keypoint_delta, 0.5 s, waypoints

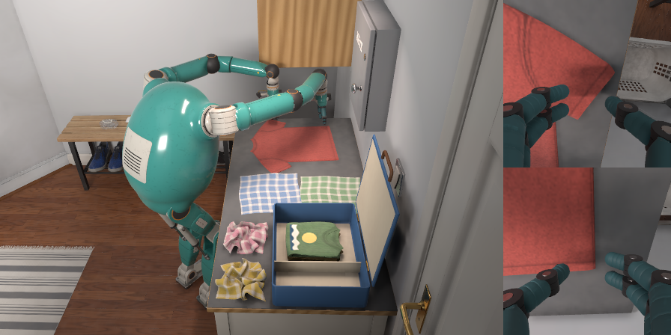R 307 1134 1928, 14 99 3, 0 -3 100, 38, tips 0 -28 145, 12 27 146, -12 27 146. L 64 1130 1989, 3 100 2, 0 -2 100, 38, tips 0 28 145, 12 -27 146, -12 -27 147. Base. Camera 1187, -3 59 80, 100 4 0

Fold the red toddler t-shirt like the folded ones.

R501525500500501496500501505t500500500i500500500m500500500 L499525500502499496503499505t500500500i500500500m500500500 B500500500
